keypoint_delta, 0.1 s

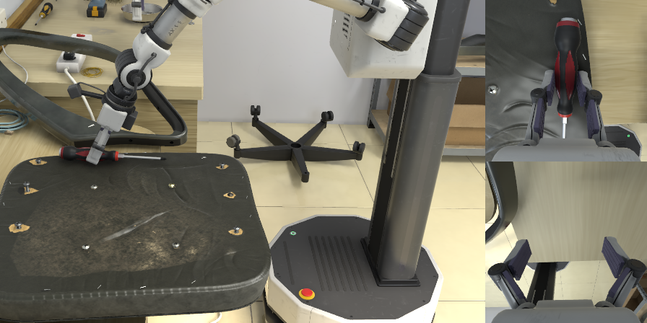R -274 528 1796, 0 100 0, -6 0 100, 96. L -289 670 1218, -41 91 0, 0 0 100, 31. Camera 767, 3 49 87, 100 -5 0

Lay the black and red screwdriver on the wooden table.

R500500500500500500500500500 L499488500501501484501501516
